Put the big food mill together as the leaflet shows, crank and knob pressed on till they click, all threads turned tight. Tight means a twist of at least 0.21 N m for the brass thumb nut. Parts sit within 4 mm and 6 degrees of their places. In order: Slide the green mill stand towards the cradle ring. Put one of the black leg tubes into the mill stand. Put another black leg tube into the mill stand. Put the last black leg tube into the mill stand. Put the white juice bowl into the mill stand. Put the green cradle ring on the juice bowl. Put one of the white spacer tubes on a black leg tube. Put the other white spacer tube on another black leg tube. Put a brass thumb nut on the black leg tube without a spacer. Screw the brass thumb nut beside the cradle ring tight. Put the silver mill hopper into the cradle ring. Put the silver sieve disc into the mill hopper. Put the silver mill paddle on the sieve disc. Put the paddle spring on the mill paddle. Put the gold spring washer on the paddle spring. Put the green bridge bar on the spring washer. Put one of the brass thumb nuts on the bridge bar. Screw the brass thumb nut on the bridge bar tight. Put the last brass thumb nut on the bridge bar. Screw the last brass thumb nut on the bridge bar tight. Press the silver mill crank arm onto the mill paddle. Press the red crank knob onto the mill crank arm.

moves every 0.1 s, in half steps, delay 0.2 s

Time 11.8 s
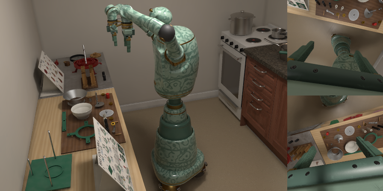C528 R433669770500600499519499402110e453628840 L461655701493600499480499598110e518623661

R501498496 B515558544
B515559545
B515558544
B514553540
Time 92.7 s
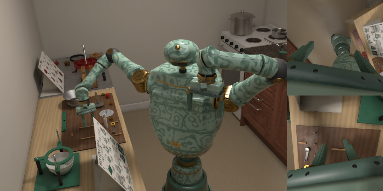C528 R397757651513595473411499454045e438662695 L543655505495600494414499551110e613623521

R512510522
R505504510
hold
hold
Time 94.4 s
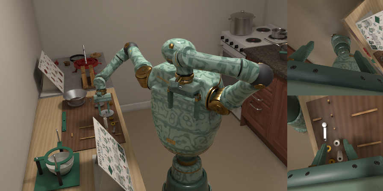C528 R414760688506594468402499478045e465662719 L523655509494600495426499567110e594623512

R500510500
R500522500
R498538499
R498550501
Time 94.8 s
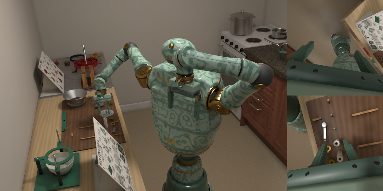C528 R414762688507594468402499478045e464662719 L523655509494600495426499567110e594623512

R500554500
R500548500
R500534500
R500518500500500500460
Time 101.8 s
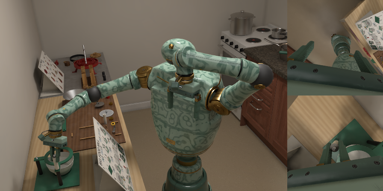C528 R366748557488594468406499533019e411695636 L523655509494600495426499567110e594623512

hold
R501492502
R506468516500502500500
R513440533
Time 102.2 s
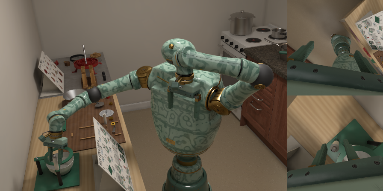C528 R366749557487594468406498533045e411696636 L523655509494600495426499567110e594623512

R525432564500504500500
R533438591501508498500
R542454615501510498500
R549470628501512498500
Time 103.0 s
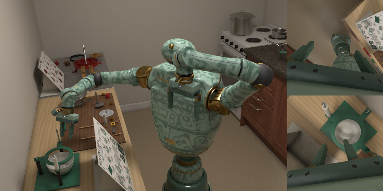C528 R377732585484594469409498542045e414686673 L523655509494600496426499567110e594623512

R551536635501512498500
R551542637501510498500
R551546635501510498500e596430577
R550548632501512498500e594442562
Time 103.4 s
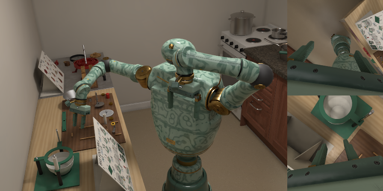C528 R389737617481594470413498550045e429674699 L523655509494600496426499567110e594623512

R545558620501512498500e578460545
R541572606501508498500e556476528
R529574578501506498500e526494512
R517562547e503506503
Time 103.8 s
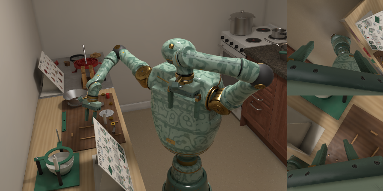C528 R399747645479594472418499557045e448662712 L523655509494600495426499567110e594623512

R508538521
hold
hold
hold
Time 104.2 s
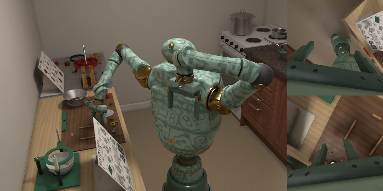C528 R404760656479594472419500559045e452662714 L523655509494600495425499567110e595622512

hold
B500499499
B497495492
B492487479
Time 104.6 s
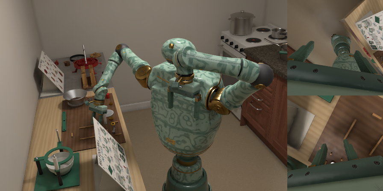C528 R404760656479594473419499559045e451662714 L523655509494600495426499567110e595623512

B487479466
B484473457
B483471453
B484473456
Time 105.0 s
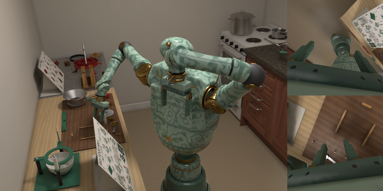C528 R405760673477594474423499564045e455662724 L514655517494600496430499572110e587623514

B487479465
B492487479
hold
hold
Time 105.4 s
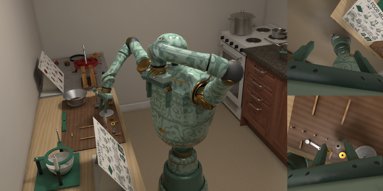C528 R410760701475594477432500573045e466662746 L499655534494600496439499580110e571622522

hold
hold
hold
hold
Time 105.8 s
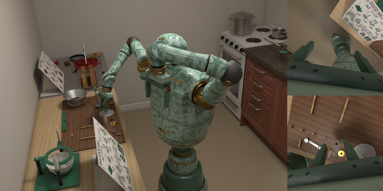C528 R410760701475594477432499573045e468662748 L499655533494600497440499580110e569623522

hold
hold
hold
hold
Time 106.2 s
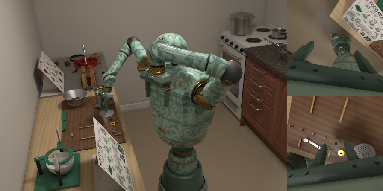C528 R410760701475594477432499573045e468662748 L499655534494600497440499580110e569623522

R500508500500508500500
R500516500500518500500
R500530500500528500500
R499544502500534500500
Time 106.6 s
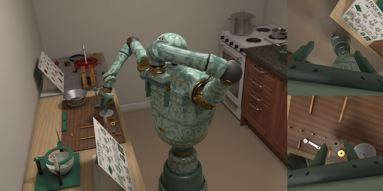C528 R410761701474594478435500576045e467662748 L499655534494600497440499580110e569623522

R500552500500528500500
R500552500500516500500
R500540500500508500500
R500526500500502500460
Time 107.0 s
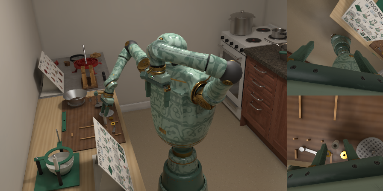C528 R410771701470594483451500587045e464668748 L499655534494600497440499580110e569623522

R502512501500500500460
R502502501500500500460
R502498501500500500482
R500498500
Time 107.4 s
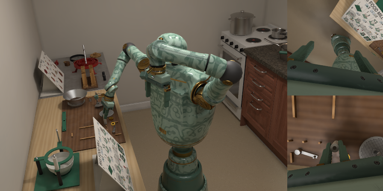C528 R410776701470594484453500588018e460672747 L499655534494600497440499580110e569623522

R500488500
R500476500
R502464501
R501458498
R495450490
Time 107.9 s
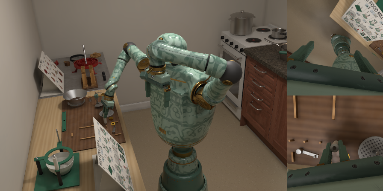C528 R410773701470594484453500588018e462670748 L499655534494600497440499580110e569623522

R486446477
R475444457e494502498
R461444434
R449446407500502500500
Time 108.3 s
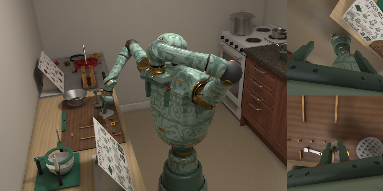C528 R409763699470594484453500588018e465666748 L499655534494600497440499580110e569622522

R438448387
R430448379
R431448377499502502500
R432448379
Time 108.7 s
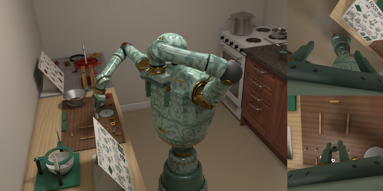C528 R398752681470594484454500589018e453672744 L499655534494600497440499580110e569622522

R434448380
R434448380e412528398
R433448377500502500500
R430446379
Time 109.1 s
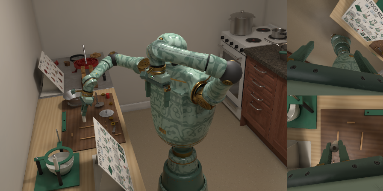C528 R383741655469594485455500589018e432682728 L499655534494600496440499580110e569622522

R435448382
R445450400
R457456420499502502500
R470464447
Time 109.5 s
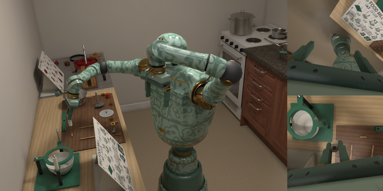C528 R369730629470594485455500590018e417683703 L499655534494600496440499580110e569622522

R480472469
R491484489
hold
hold
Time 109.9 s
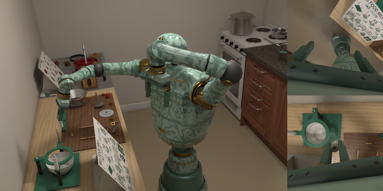C528 R362722616469594485456500590018e412680688 L499655534494600497440499580110e569622522

hold
hold
R496500499
R489502497498500499500
R479506494496500499500
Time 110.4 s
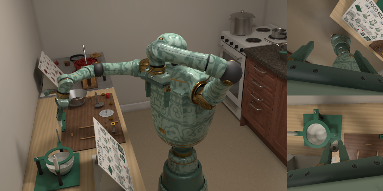C528 R361722616469594485456499590018e412680687 L499655534494600497440499580110e569622522

R473508492494500498500
R477506493
R483504495498500499500
R492504498498500499500
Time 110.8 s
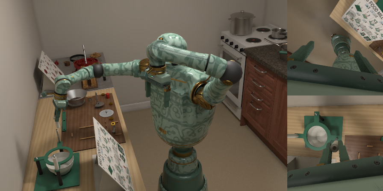C528 R358723615470594484456501590018e412681685 L499655534494600497440499580110e569622522

R498506499
R500508500
R500510500
R501512504
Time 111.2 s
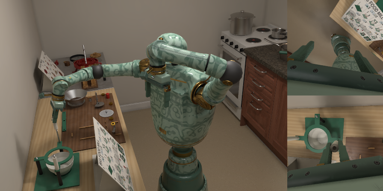C528 R355724614470594482456503590018e412681683 L499655534494600497440499580110e569622522

R498512506
R498510506
R499512504
R499512504
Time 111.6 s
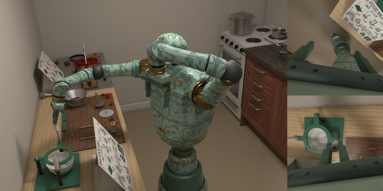C528 R355727614471594482456504590018e412683684 L499655534494600497440499580110e569622522

R499510504
R499506504
hold
hold
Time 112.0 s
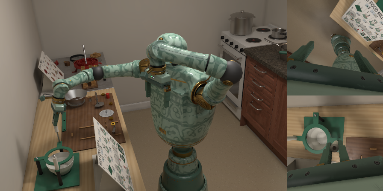C528 R355729614471594481456504590018e412684684 L499655534494600497440499580110e569622522

R500510500507500504500
R501518496509500505500
R501524498
R500528500502500501500
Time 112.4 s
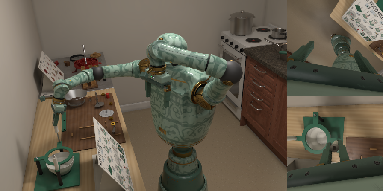C528 R355730614470594483456503590018e412684683 L499655534494600497440499580110e569622522

R502544501
R500558500
R500562500
R500552500
